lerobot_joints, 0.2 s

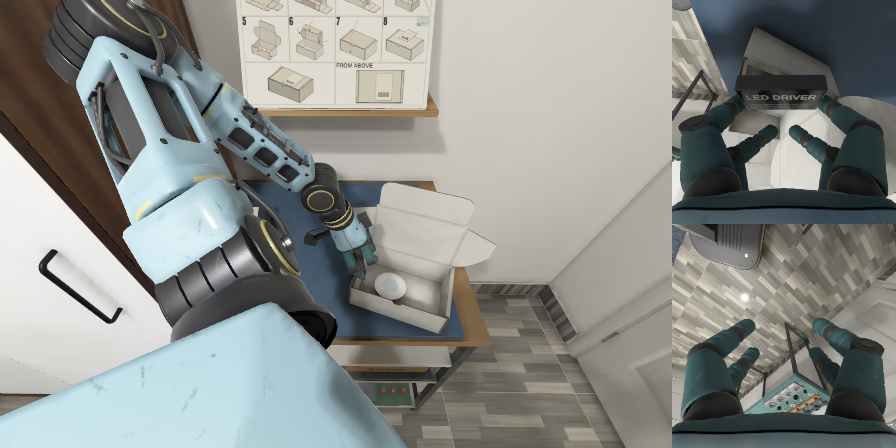R joints 80 62 -58 129 98 -108 51, 370 -211 319, 7 2 -100, 96 28 7, 59, tips 18 -37 131, 19 38 131, -19 38 131, -19 -37 131. L joints 21 124 -62 137 89 -17 -89, 325 388 143, 40 -16 -90, 37 93 0, 69, tips 19 40 131, 19 -45 131, -19 -15 127, -19 13 127. Torso joints 749. Base. Head 63 46. Camera 89 72 650, 32 62 -72, 89 -46 0
{"right_j1.pos": 80.0, "right_j2.pos": 61.7, "right_j3.pos": -58.0, "right_j4.pos": 129.1, "right_j5.pos": 97.6, "right_j6.pos": -108.4, "right_j7.pos": 50.6, "right_grip.pos": 53, "right_thumb_x.pos": 18.2, "right_thumb_y.pos": -37.5, "right_thumb_z.pos": 131.1, "right_index_x.pos": 18.6, "right_index_y.pos": 37.5, "right_index_z.pos": 131.0, "right_middle_x.pos": -18.6, "right_middle_y.pos": 37.6, "right_middle_z.pos": 130.6, "right_ring_x.pos": -18.6, "right_ring_y.pos": -37.4, "right_ring_z.pos": 131.0, "left_j1.pos": 20.6, "left_j2.pos": 124.4, "left_j3.pos": -61.8, "left_j4.pos": 136.6, "left_j5.pos": 89.2, "left_j6.pos": -17.0, "left_j7.pos": -89.5, "left_grip.pos": 62, "left_thumb_x.pos": 18.6, "left_thumb_y.pos": 40.1, "left_thumb_z.pos": 130.7, "left_index_x.pos": 18.6, "left_index_y.pos": -44.8, "left_index_z.pos": 131.0, "left_middle_x.pos": -18.6, "left_middle_y.pos": -14.6, "left_middle_z.pos": 127.2, "left_ring_x.pos": -18.6, "left_ring_y.pos": 13.4, "left_ring_z.pos": 127.2, "t1.pos": 748.8, "forward.pos": 0.0, "left.pos": 0.0, "turn_left.pos": 0.0, "pan.pos": 62.9, "tilt.pos": 46.0}

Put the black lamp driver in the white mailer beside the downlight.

{"right_j1.pos": 80.0, "right_j2.pos": 61.8, "right_j3.pos": -58.0, "right_j4.pos": 129.2, "right_j5.pos": 97.7, "right_j6.pos": -108.4, "right_j7.pos": 50.7, "right_grip.pos": 53, "right_thumb_x.pos": 18.2, "right_thumb_y.pos": -37.6, "right_thumb_z.pos": 131.1, "right_index_x.pos": 18.6, "right_index_y.pos": 37.7, "right_index_z.pos": 131.0, "right_middle_x.pos": -18.6, "right_middle_y.pos": 38.4, "right_middle_z.pos": 130.4, "right_ring_x.pos": -18.6, "right_ring_y.pos": -37.8, "right_ring_z.pos": 131.1, "left_j1.pos": 19.3, "left_j2.pos": 108.5, "left_j3.pos": -50.6, "left_j4.pos": 130.7, "left_j5.pos": 91.0, "left_j6.pos": -26.8, "left_j7.pos": -100.7, "left_grip.pos": 48, "left_thumb_x.pos": 18.6, "left_thumb_y.pos": 20.6, "left_thumb_z.pos": 127.9, "left_index_x.pos": 18.6, "left_index_y.pos": -15.2, "left_index_z.pos": 127.0, "left_middle_x.pos": -18.6, "left_middle_y.pos": -14.5, "left_middle_z.pos": 127.2, "left_ring_x.pos": -18.6, "left_ring_y.pos": 13.4, "left_ring_z.pos": 127.2, "t1.pos": 748.9, "forward.pos": 0.0, "left.pos": 0.1, "turn_left.pos": 0.0, "pan.pos": 62.9, "tilt.pos": 46.0}
